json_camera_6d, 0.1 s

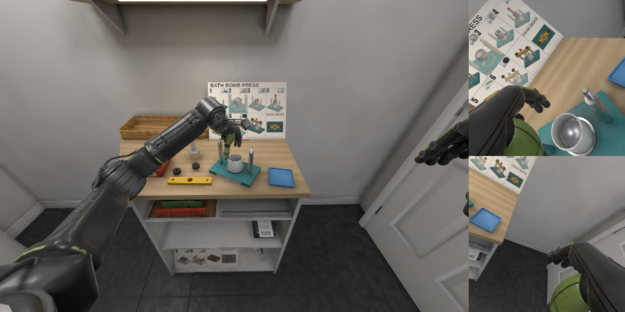R 333 37 268, 0 80 60, 30 -57 76, 96, tips 15 -12 123, 21 106 124, 4 106 125, -13 107 122, -28 104 102. L -9 -25 671, -1 80 61, -43 54 -72, 79, tips 15 0 124, 24 -94 125, 7 -94 126, -10 -41 66, -21 -39 59. Camera 494, 0 -80 -60
{"right": {"position": [0.333, 0.037, 0.268], "rotation": [-0.953, -0.184, 0.242, 0.304, -0.572, 0.762], "gripper": 0.096, "thumb": [0.015, -0.012, 0.123], "index": [0.021, 0.106, 0.124], "middle": [0.004, 0.106, 0.125], "ring": [-0.013, 0.107, 0.122], "little": [-0.028, 0.104, 0.102]}, "left": {"position": [-0.009, -0.025, 0.671], "rotation": [0.903, 0.268, -0.337, -0.431, 0.544, -0.720], "gripper": 0.079, "thumb": [0.015, 0.000, 0.124], "index": [0.024, -0.094, 0.125], "middle": [0.007, -0.094, 0.126], "ring": [-0.010, -0.041, 0.066], "little": [-0.021, -0.039, 0.059]}}

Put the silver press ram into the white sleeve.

{"right": {"position": [0.333, 0.037, 0.268], "rotation": [-0.953, -0.185, 0.242, 0.304, -0.571, 0.762], "gripper": 0.096, "thumb": [0.015, -0.012, 0.123], "index": [0.021, 0.106, 0.124], "middle": [0.004, 0.106, 0.125], "ring": [-0.013, 0.107, 0.122], "little": [-0.028, 0.104, 0.102]}, "left": {"position": [-0.047, -0.050, 0.677], "rotation": [0.930, 0.227, -0.288, -0.367, 0.553, -0.748], "gripper": 0.079, "thumb": [0.015, 0.000, 0.124], "index": [0.024, -0.095, 0.125], "middle": [0.007, -0.094, 0.126], "ring": [-0.010, -0.041, 0.066], "little": [-0.021, -0.039, 0.060]}}
